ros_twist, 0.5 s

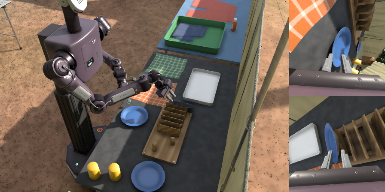R 572 135 146, 47 23 -85, -19 -92 -35, 24. L 287 93 50, 58 -61 -54, 37 -39 84, 24. Base. Camera 865 -992 1267, -28 67 -69, 93 37 -2

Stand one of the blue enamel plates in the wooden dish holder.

right_twist: {linear: {x: 0.032, y: 0.014, z: -0.053}, angular: {x: 0.00, y: 0.00, z: -0.02}}
right_gripper: {position: 0.024}
left_twist: {linear: {x: 0.000, y: 0.000, z: 0.000}, angular: {x: 0.00, y: 0.00, z: 0.00}}
left_gripper: {position: 0.024}
cmd_vel: {linear: {x: 0.000, y: 0.000}, angular: {z: 0.000}}
